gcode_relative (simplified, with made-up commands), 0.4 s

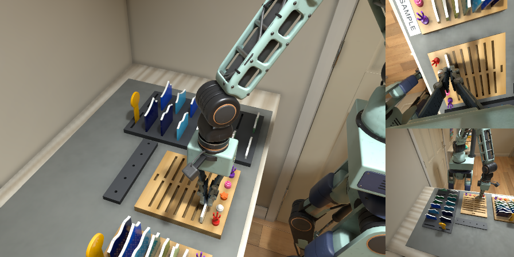R 406 261 79, 0 0 -100, 100 1 0, 5. Base. Camera 308 710 688, 23 -72 -65, -94 -34 4

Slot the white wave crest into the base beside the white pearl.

G91 G1 X-0.4 Y-0.9 Z-13.2 A0.0 B0.0 C0.0 S0.2
